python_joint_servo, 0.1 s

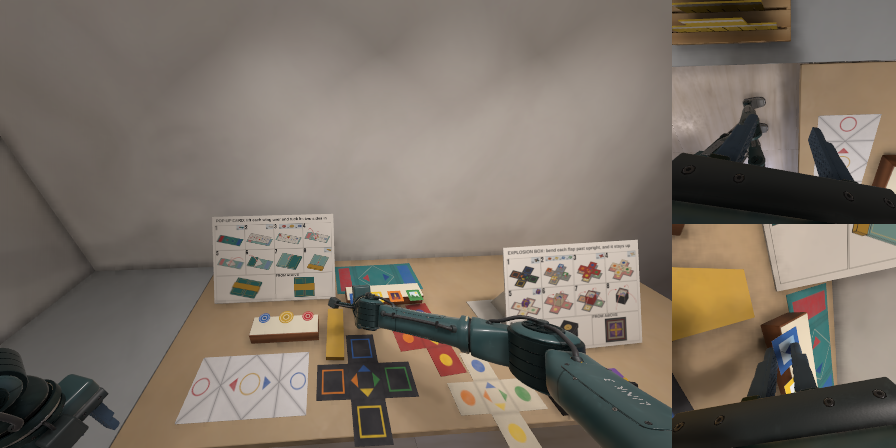R joints 56 23 -88 75 10 -52 -10, 622 -109 848, 75 0 -66, 66 3 75, 18. L joints 85 97 -108 131 -105 71 112, 271 382 942, 0 -1 -100, 96 -26 1, 65. Torso joints 479. Base. Camera 120 -6 1432, 86 -6 -50, -6 -100 0
right.servo_j([0.972, 0.403, -1.527, 1.303, 0.178, -0.909, -0.178])
right.gripper.move(0.018)
left.servo_j([1.476, 1.686, -1.893, 2.290, -1.841, 1.246, 1.948])
left.gripper.move(0.065)
torso.move(0.479)
base.move(0.000, 0.000, 0.000)

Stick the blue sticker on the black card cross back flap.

right.servo_j([0.970, 0.410, -1.526, 1.318, 0.176, -0.917, -0.176])
right.gripper.move(0.000)
